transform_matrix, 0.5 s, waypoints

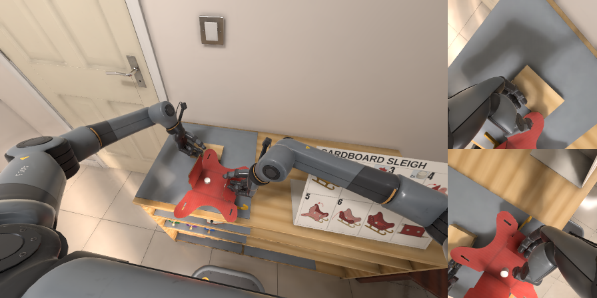R 427 44 115, 14 87 -47, -7 -46 -88, 30, tips 17 24 124, 26 71 124, 6 70 125, -13 40 66. L 581 195 74, -14 -88 -46, -7 -46 89, 29, tips 17 -24 123, 26 -70 125, 6 -70 124, -13 -40 67. Base. Head 10 50. Camera 125 13 649, 63 11 -77, 17 -99 0
right matrix: 0.987 -0.072 0.142 0.427 -0.160 -0.460 0.873 0.044 0.003 -0.885 -0.466 0.115; gripper: 0.030; thumb: 0.017 0.024 0.124; index: 0.026 0.071 0.124; middle: 0.006 0.070 0.125; ring: -0.013 0.040 0.066
left matrix: 0.988 -0.070 -0.140 0.581 -0.156 -0.458 -0.875 0.195 -0.003 0.886 -0.463 0.074; gripper: 0.029; thumb: 0.017 -0.024 0.123; index: 0.026 -0.070 0.125; middle: 0.006 -0.070 0.124; ring: -0.013 -0.040 0.067
base: 0.000 0.000 0.000
head: 0.173 0.874

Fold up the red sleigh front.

right matrix: 0.987 -0.071 0.141 0.427 -0.158 -0.465 0.871 0.044 0.004 -0.883 -0.470 0.112; gripper: 0.032; index: 0.026 0.074 0.126; middle: 0.006 0.071 0.125
left matrix: 0.988 -0.071 -0.136 0.583 -0.153 -0.460 -0.875 0.195 -0.001 0.885 -0.466 0.074; gripper: 0.031; thumb: 0.017 -0.023 0.124; middle: 0.006 -0.071 0.125; ring: -0.013 -0.040 0.066
base: 0.000 0.000 0.001
head: 0.172 0.871
